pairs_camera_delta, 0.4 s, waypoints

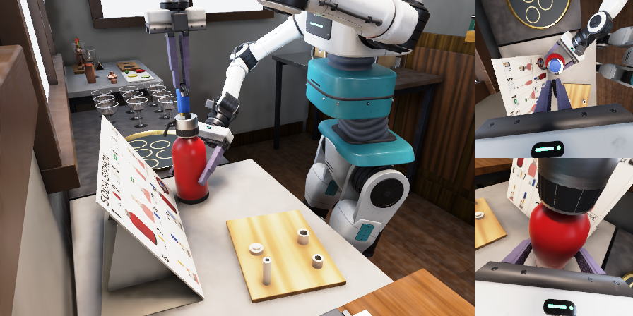R -139 51 979, -42 84 -35, -85 -23 48, 93. L -136 -184 844, 2 89 45, 92 -20 35, 12. Base. Camera 1295, -2 -89 -45

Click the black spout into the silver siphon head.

R: position x=+0 y=-1 z=+0 rotation rx=-0.2 ry=+0.0 rz=-0.1 grip=-10 | L: position x=-6 y=+1 z=+6 rotation rx=-0.4 ry=-1.0 rz=-0.4 grip=-12 | base forward=+0 left=+0 turn_left=+0.0
